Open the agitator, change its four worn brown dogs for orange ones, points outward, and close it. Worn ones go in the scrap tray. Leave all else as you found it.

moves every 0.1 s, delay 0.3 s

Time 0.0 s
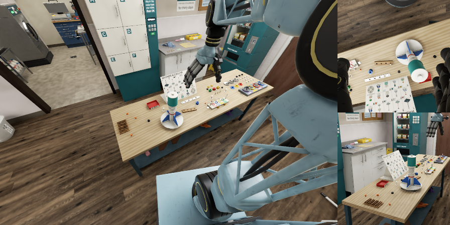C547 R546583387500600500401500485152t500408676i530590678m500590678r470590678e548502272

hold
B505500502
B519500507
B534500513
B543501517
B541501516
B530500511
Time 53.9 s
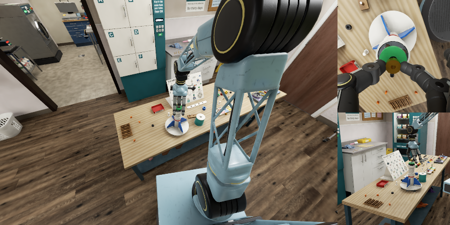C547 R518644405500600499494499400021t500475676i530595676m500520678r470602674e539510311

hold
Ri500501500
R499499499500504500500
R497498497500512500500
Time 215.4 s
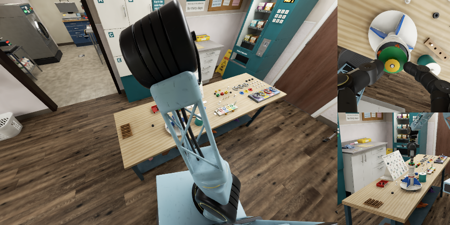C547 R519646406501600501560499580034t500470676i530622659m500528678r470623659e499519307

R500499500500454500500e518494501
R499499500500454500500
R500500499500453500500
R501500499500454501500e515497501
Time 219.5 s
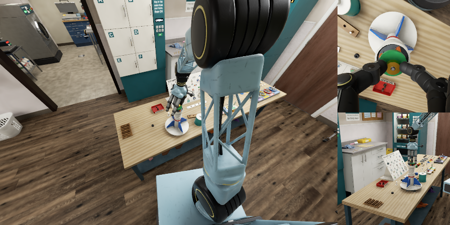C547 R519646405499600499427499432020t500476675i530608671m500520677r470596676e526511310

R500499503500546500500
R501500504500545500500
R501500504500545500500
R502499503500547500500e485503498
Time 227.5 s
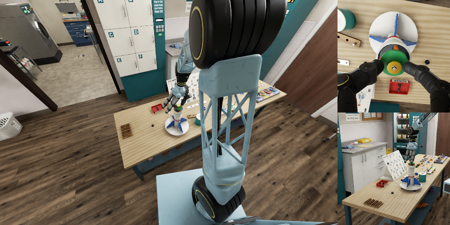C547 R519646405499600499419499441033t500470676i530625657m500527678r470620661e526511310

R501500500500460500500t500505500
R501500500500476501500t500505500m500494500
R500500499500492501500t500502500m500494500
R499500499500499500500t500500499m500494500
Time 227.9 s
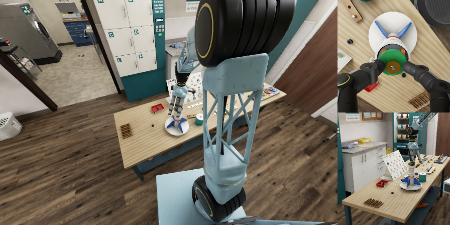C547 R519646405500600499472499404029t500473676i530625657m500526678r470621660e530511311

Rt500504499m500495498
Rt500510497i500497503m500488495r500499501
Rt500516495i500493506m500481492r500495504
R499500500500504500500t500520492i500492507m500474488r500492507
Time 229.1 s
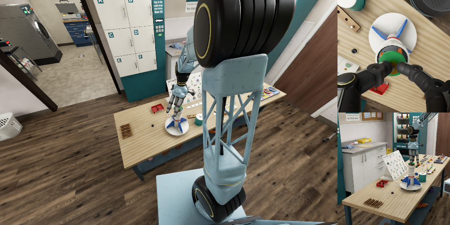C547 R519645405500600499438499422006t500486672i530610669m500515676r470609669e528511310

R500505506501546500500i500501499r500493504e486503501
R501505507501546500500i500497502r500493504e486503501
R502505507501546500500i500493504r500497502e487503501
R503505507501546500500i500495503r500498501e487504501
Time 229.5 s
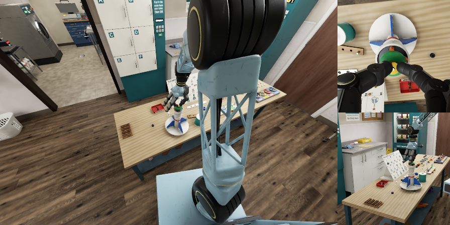C547 R519645404500600499405499469006t500486672i530604672m500515676r470607670e524511310

R504505507501546500500e486504501
R506505506501547499500i500499500r500499500e485504501
R507505506501548499500e484504501
R508505505501548499500r500498500e483505501
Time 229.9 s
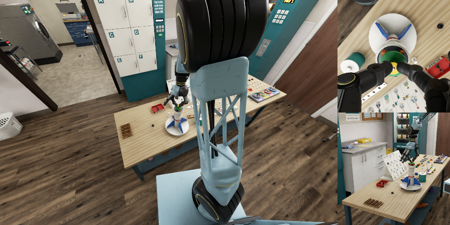C547 R518645404499600499409499542006t500486672i530600674m500515676r470601674e519512309

R509505504501548499500i500497501r500497501e482506501
R510505503500549499500e481507501
R510505502500549499500i500496501r500497501e479508501
R510505501500549498500e477508500
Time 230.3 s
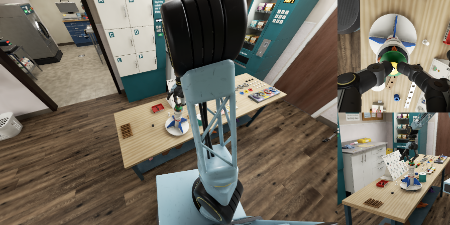C547 R517645405499600500456499590006t500486672i530599675m500515676r470599675e513514308

R510505499500549498500e475509500
R510505498499549498500e473511500
R509505496499550498500e471513500
R509505495499551498500e469515500
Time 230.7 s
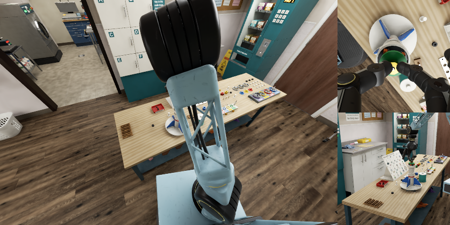C547 R518645406498600501525500597006t500486672i530595676m500515676r470595676e505516307

R508505494499551499500e467517501
R506505493498550499500
R505505493498550499500
R503505492498550498500
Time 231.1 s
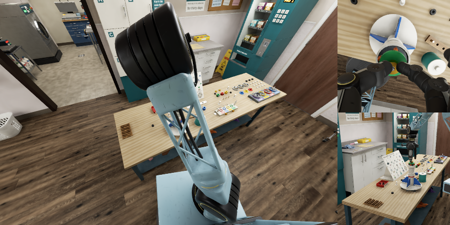C547 R518645407499600501583500556005t500486672i530595676m500515676r470594676e494521307

R502505492498550499500e463527503
R500505493497550499500
R498505493497550500500
R497505494498550500500
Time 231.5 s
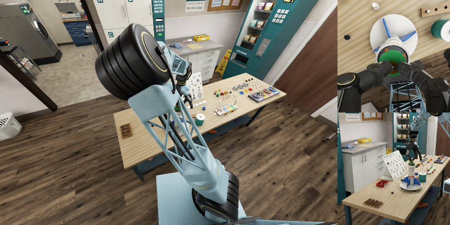C547 R519646407500600502599501486005t500485673i530595676m500514676r470594676e481528307

R495505495498550500500e468532505
R494505496498549500500e469534507
R494505497498548501500e473532507
R493505498498547501500e477530508
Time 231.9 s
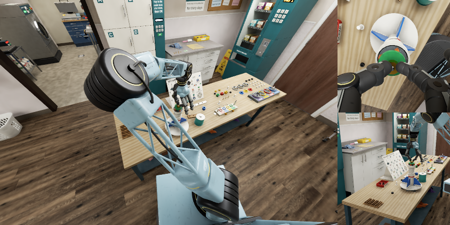C547 R520646406500600501564501424005t500485673i530595676m500514676r470594676e468539309

R493505500498547501500e479530508
R493505501499534501500e486522507
Rt500517492
R494506503t500512494i500505498m500473485r500505498
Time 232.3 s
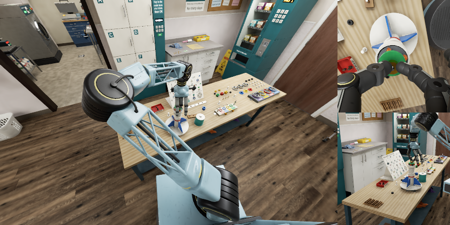C547 R520646405500600500508500400005t500485673i530595676m500514676r470594676e457551311

Rt500499500i500517491m500491495r500515492
Rt500487503i500527484m500508500r500525485
Rt500484504i500523485m500513502
R494505502t500481505i500515489m500515502r500515489
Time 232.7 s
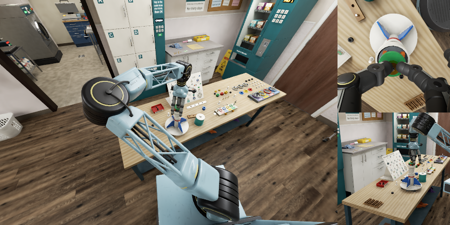C547 R520646405501600500471500404005t500486672i530595675m500514677r470595676e453557313

Rt500483504m500513502r500508493
Rt500488503m500504501
R501499500500501501500t500499500m500499500
R501499500t500503500
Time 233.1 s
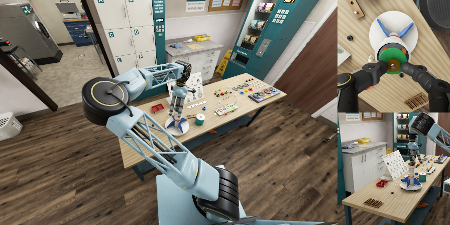C547 R519647405500600499470500405027t500474675i530622659m500525678r470619661e454557313

R501499500t500505499
R500498500r500501500
R499498500
hold
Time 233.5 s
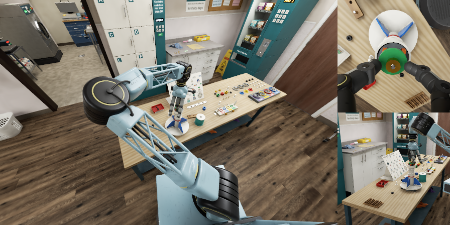C547 R519647405499600499469499405038t500467677i530625657m500529678r470624657e454557313

hold
R501494500
R501489500
R500486500
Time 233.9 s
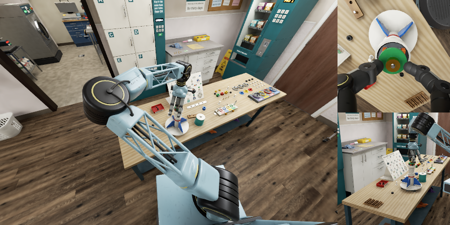C547 R519646405499600499469499405035t500469676i530625657m500528678r470625657e454557313

R500489500
R500493500
hold
hold
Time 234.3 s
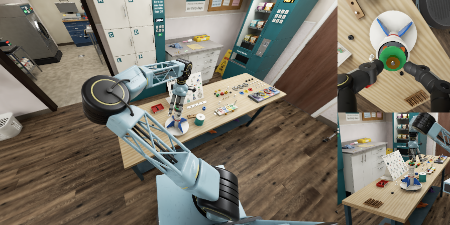C547 R519642405499600499469499405035t500470676i530625657m500528678r470625657e454555312

hold
Rt500498501i500498501m500503501r500498501
Rt500483506i500491508m500517505r500490508
Rt500460506i500479515m500537505r500479515
Rt500446500i500471518m500553500r500472518
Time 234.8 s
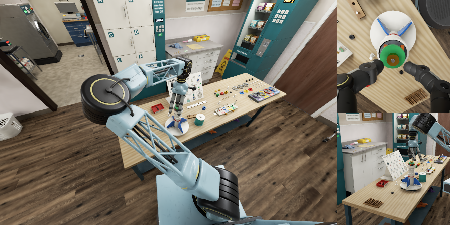C547 R519641405499600499469499405035t500469676i530625657m500528678r470625657e455554311

Rt500456496i500475514m500541496r500475514
Ri500485507m500528494
Rt500484495i500493503
hold
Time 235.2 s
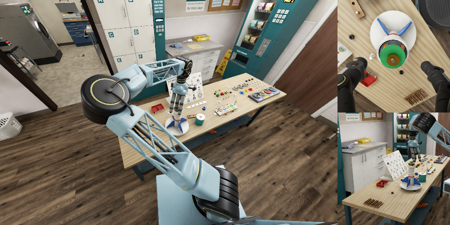C547 R519641405499600499469499405101t500438683i530606671m500562684r470606670e455554311

hold
R502490500500498500500t500501499i500496500m500496500r500496500
R506482501500494500500t500506499i500493500m500493500r500492500
R516489503500481500500t500509500i500490500m500490500r500490500e515485504
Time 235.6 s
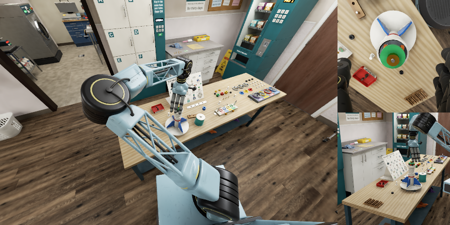C547 R519641405499600499469499405152t500409677i530591678m500590678r470591678e455554311

R525503506500467500500t500510500i500490500m500490500r500490500e522482511
R529511508500461500500t500510500i500490500m500489500r500490500
R530512507500460499500t500508500i500490500m500489500r500490500
R530513507501460499500t500507500i500489500m500489500r500489500
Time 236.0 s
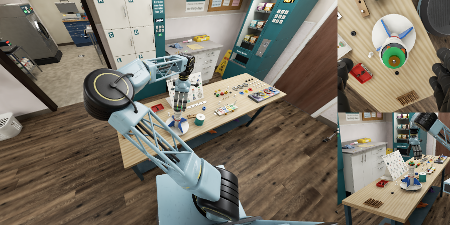C547 R524637406500600499489499401142t500415676i530582678m500581678r470582678e458550312

R530514508501459500500t500506500i500489500m500489500r500489500
R532513507501458500500t500507499i500489500m500496500r500489500e534482515
R532513507501458499500t500507499i500496500m500496500r500496500
R531514507501459499500t500508499i500496500m500496500r500496500
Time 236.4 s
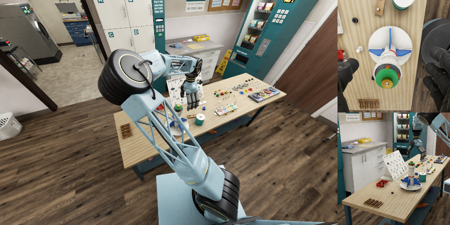C547 R536642409500600499547499412118t500425677i530569678m500567678r470569678e471541318

R530514507500459500500t500504500i500500499m500500499r500499500
R531515507500459500500t500506501i500494500m500495500r500494500
R529520507501459499500t500499500i500499500m500498500r500499500e531494517
R528527506501461499500t500503500m500498500e528499520
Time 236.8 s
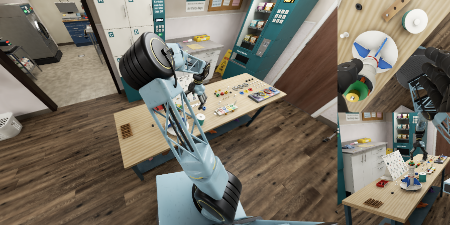C547 R550648412500600499589499455105t500433676i530561678m500561678r470561678e487534325

R526539506501465500500t500506500i500498500m500497500r500498500e527505526
R525550506501470500500t500517500i500492500m500492500r500492500
R522556505501473500500t500502500i500501500m500501500r500501500
R519554504501475499500i500503500r500503500
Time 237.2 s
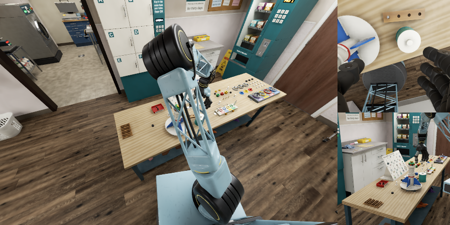C547 R562658415501600500599499513100t500435676i530559678m500559678r470559678e501531333

R515543503501481499500
R510530502500487500500
R505516501500493500500
R502507500501497500500
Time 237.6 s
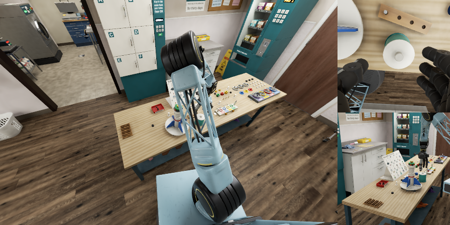C547 R570678417501600500588499547092t500442676i530558678m500558678r470558678e512537347

R500502499e498502501
Re497502500
hold
hold
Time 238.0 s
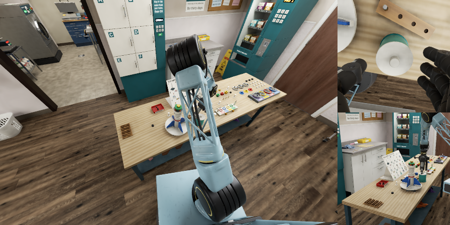C547 R572687418500600500581499558097t500439676i530559678m500559678r470559678e516540352

R503507500t500502500i500499500m500498500r500499500
R504516501t500506500i500495500m500495500r500495500
R504524502
R502527501t500503500i500495500m500495500r500495500
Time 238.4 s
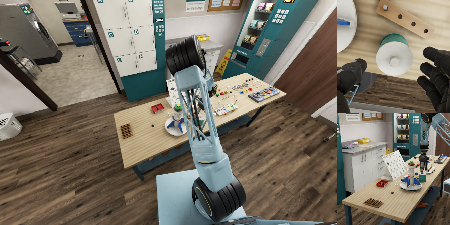C547 R572687418500600501581499558097t500439676i530559678m500559678r470559678e516541352

R500525500t500501500i500495500m500495500r500495500
R500520500t500501500i500495500m500495500r500495500
R500511499t500502500i500495500m500495500r500495500
Rt500503500i500495500m500495500r500495500
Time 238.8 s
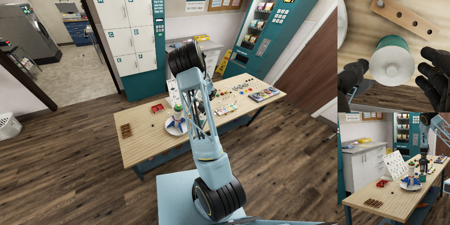C547 R574697418501600500582499558087t500443676i530554678m500554678r470554678e518545357

Rt500504500i500495500m500495500r500495500
Rt500504500i500495500m500495500r500495500
Rt500504500i500495500m500495500r500495500
Rt500499500i500495500m500501500r500495500
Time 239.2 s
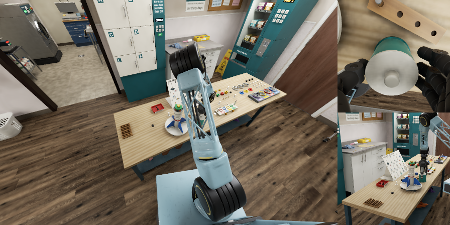C547 R574701418501600501582499558080t500445676i530549678m500548678r470549678e519548360

Ri500495500m500501500r500495500
Ri500495500r500495500
Ri500495500r500495500
Ri500495500r500495500
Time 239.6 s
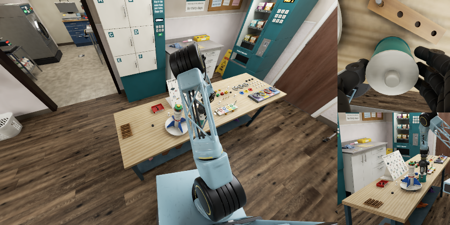C547 R574701418501600501582499558078t500446676i530543678m500547678r470543678e519548360

Ri500495500r500495500
Ri500495500r500495500
Ri500500499r500495500
Ri500501500r500495500
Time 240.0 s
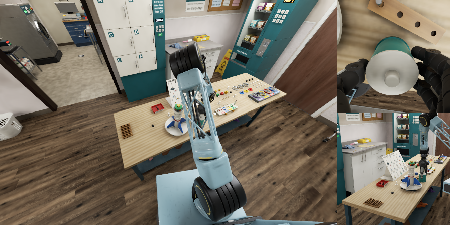C547 R574701418500600501582499558079t500445676i530538678m500548678r470537678e519548360

Rt500506499i500496499m500497499r500497499
Rt500520498i500489498m500490499r500491498
R500499500t500533494i500483496m500484498r500485496
R500496500t500535493i500481496m500483498r500482495
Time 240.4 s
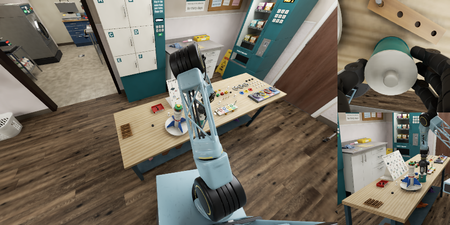C547 R574701418500600501582499558080t500444676i530537678m500548678r470534679e519548360

R500487500t500536492i500479495m500481497r500480494
R500476500r500479494
R499465499500498500500e492483483
R496459498500495500500r500480495
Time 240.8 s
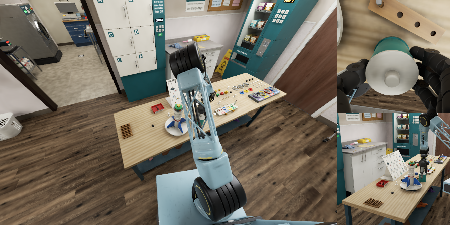C547 R574700418500600501582499558073t500448676i530535678m500545678r470533678e519548359

R487454497500484500500
R478449495499469500500
R472446493499457500500
R467445492499452500500
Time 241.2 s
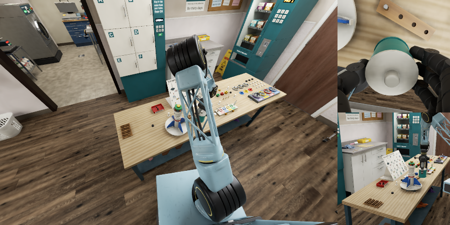C547 R572685418500600501578499563073t500448676i530535678m500545678r470533678e516541352

R466444491500451500500e509467451
R465444491500451500500e511470452
R465445492499452500500
R467447493499452500500
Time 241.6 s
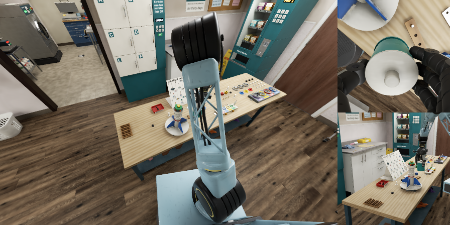C547 R560662415500600501527499596073t500448676i530535678m500545678r470533678e519525334

R466452492499451500500
R463457492500451500500
R463468492500452500500
R465481492499452500500
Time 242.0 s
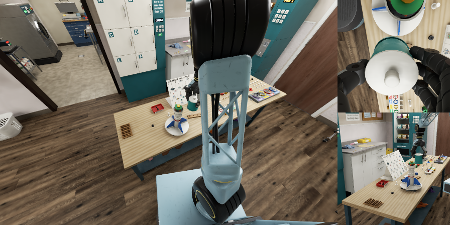C547 R545639411500600501457499590073t500448676i530535678m500545678r470533678e525513314

R467491493499453500500
R469496494500454501500e499499494
R474498494500461501500
R481499495500472500500
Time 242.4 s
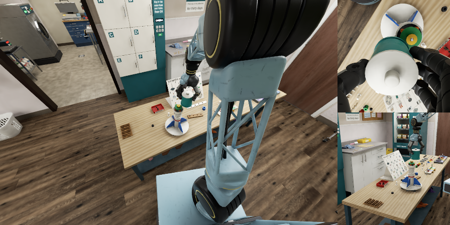C547 R530628408500600501408499539073t500448676i530535678m500545678r470533678e530508303

R489500498500483500500
R495500499499492501500
R498500500
R499500500500500500500
